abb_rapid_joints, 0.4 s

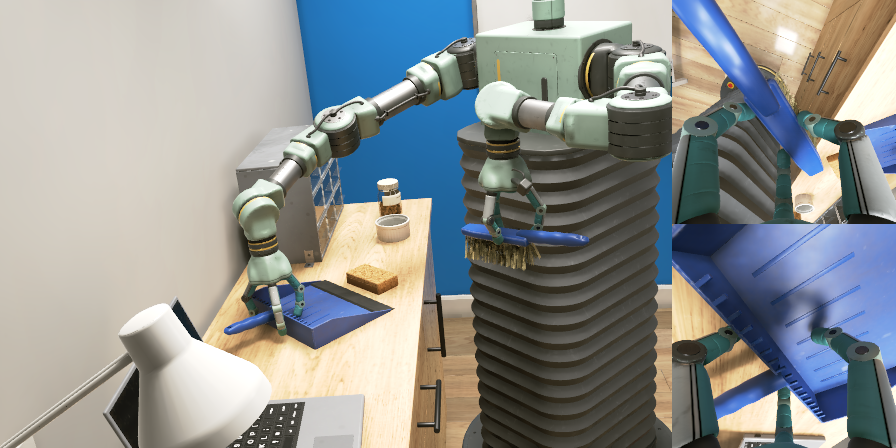R joints 78 15 -107 33 -97 80 51, 654 -211 824, 0 9 -100, -53 84 8, 88, tips 0 -56 147, 37 22 148, -49 28 147. L joints 90 39 -90 137 -126 109 68, 338 142 996, 0 -1 -100, 100 7 0, 59, tips 0 25 148, 38 -21 146, -37 -22 147. Torso joints 412. Camera 1325 1053 1542, -52 -78 -35, -80 59 -13
T_ROB_R: MoveAbsJ [78.2,15.1,-107.2,33.1,-96.8,80.4,50.7], vmax, fine, tool0;
T_ROB_R: g_MoveTo 87.7;
T_ROB_R: Set_thumb [0.0,-56.3,146.7];
T_ROB_R: Set_index [37.1,21.7,148.0];
T_ROB_R: Set_middle [-48.7,28.1,146.8];
T_ROB_L: MoveAbsJ [89.7,38.7,-90.3,137.5,-125.9,108.9,67.5], vmax, fine, tool0;
T_ROB_L: g_MoveTo 58.5;
T_ROB_L: Set_thumb [0.0,25.4,147.6];
T_ROB_L: Set_index [38.3,-20.6,146.1];
T_ROB_L: Set_middle [-37.0,-21.7,147.3];
Set_torso [412.4];

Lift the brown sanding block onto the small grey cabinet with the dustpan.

T_ROB_R: g_MoveTo 69.9;
T_ROB_R: Set_thumb [0.0,-55.4,146.7];
T_ROB_R: Set_index [12.7,7.5,140.4];
T_ROB_R: Set_middle [-49.2,28.2,146.8];
T_ROB_L: MoveAbsJ [89.8,38.7,-90.3,137.5,-125.8,109.0,67.5], vmax, fine, tool0;
T_ROB_L: g_MoveTo 43.7;
T_ROB_L: Set_thumb [0.0,8.5,141.0];
T_ROB_L: Set_index [36.4,-8.7,144.4];
T_ROB_L: Set_middle [-34.2,-8.7,145.4];
